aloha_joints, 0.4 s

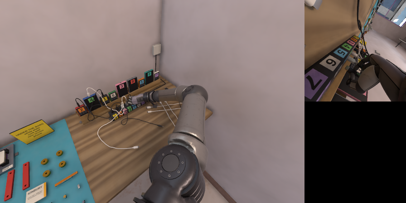R joints 65 89 72 71 -142 45 -25, 474 -521 916, 87 -31 -38, 37 93 9, 5, tips 16 26 90, 15 49 92, 5 38 52, -8 37 46. Torso joints 820. Base. Head -63 46. Camera 86 -75 1493, 31 -61 -72, -89 -45 0
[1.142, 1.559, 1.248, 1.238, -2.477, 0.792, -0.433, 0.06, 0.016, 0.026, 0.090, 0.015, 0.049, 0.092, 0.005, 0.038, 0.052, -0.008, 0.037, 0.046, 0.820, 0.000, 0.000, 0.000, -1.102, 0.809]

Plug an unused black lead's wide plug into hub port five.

[1.122, 1.540, 1.229, 1.216, -2.431, 0.833, -0.523, 0.00, 0.016, 0.034, 0.086, 0.016, 0.042, 0.088, 0.005, 0.038, 0.052, -0.008, 0.037, 0.046, 0.820, 0.000, 0.000, 0.000, -1.102, 0.809]
